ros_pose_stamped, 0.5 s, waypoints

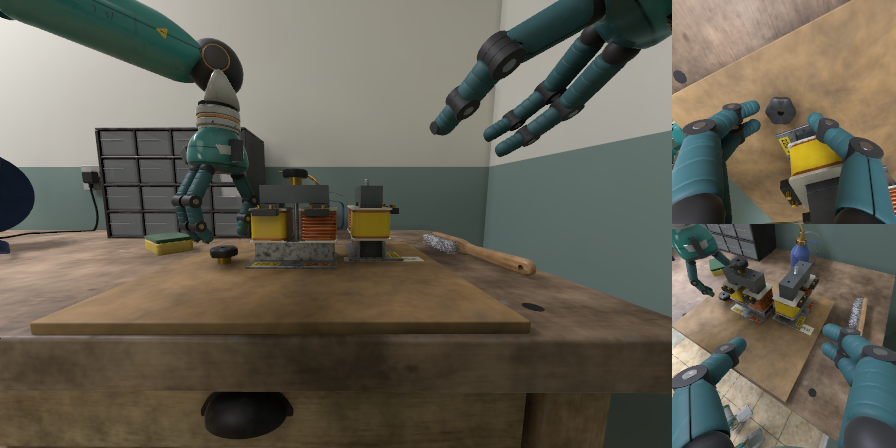R 449 -6 182, 48 67 -56, 81 -58 0, 85, tips 0 -51 145, 12 50 147, -12 51 147. L 444 336 66, -1 1 -100, 100 -7 -1, 53, tips 0 36 146, 12 -35 147, -12 -35 147. Base. Camera 184 35 115, 92 38 -12, 38 -92 0
right_pose: {position: {x: 0.4490, y: -0.0060, z: 0.1815}, orientation: {x: -0.785, y: -0.406, z: -0.416, w: 0.213}}
right_gripper: {position: 0.0848}
right_thumb: {thumb_x: 0.0000, thumb_y: -0.0514, thumb_z: 0.1452}
right_index: {index_x: 0.0115, index_y: 0.0502, index_z: 0.1469}
right_middle: {middle_x: -0.0115, middle_y: 0.0508, middle_z: 0.1468}
left_pose: {position: {x: 0.4440, y: 0.3358, z: 0.0658}, orientation: {x: -0.731, y: -0.683, z: -0.002, w: 0.008}}
left_gripper: {position: 0.0531}
left_thumb: {thumb_x: 0.0000, thumb_y: 0.0356, thumb_z: 0.1460}
left_index: {index_x: 0.0115, index_y: -0.0346, index_z: 0.1469}
left_middle: {middle_x: -0.0115, middle_y: -0.0346, middle_z: 0.1466}
base: {forward: 0.0000, left: 0.0000, turn_left: 0.000}

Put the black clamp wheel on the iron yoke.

right_pose: {position: {x: 0.4490, y: -0.0060, z: 0.1818}, orientation: {x: -0.785, y: -0.406, z: -0.416, w: 0.213}}
right_thumb: {thumb_x: 0.0000, thumb_y: -0.0515, thumb_z: 0.1452}
right_index: {index_x: 0.0115, index_y: 0.0507, index_z: 0.1466}
right_middle: {middle_x: -0.0115, middle_y: 0.0515, middle_z: 0.1463}
left_pose: {position: {x: 0.4423, y: 0.3344, z: 0.0562}, orientation: {x: -0.731, y: -0.682, z: -0.002, w: 0.007}}
left_gripper: {position: 0.0376}
left_thumb: {thumb_x: 0.0000, thumb_y: 0.0274, thumb_z: 0.1444}
left_index: {index_x: 0.0115, index_y: -0.0286, index_z: 0.1459}
left_middle: {middle_x: -0.0115, middle_y: -0.0301, middle_z: 0.1461}
base: {forward: 0.0001, left: -0.0002, turn_left: 0.000}
